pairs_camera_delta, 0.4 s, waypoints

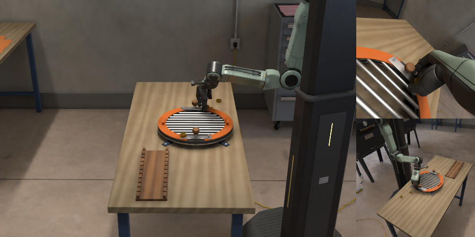R 123 -64 2496, 1 89 45, -19 -44 88, 29, tips 22 33 148, 31 81 150, 8 82 150, -13 49 80. Base. Camera 1140, 0 -89 -45

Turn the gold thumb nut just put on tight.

position x=+38 y=+5 z=-11 rotation rx=-0.1 ry=+0.0 rz=+0.1 grip=-1 thumb thumb_x=-2 thumb_y=-1 thumb_z=+1 index index_x=+0 index_y=+0 index_z=+0 middle middle_x=+0 middle_y=-4 middle_z=-2 ring ring_x=+0 ring_y=+0 ring_z=+0 | base forward=+0 left=+0 turn_left=+0.0
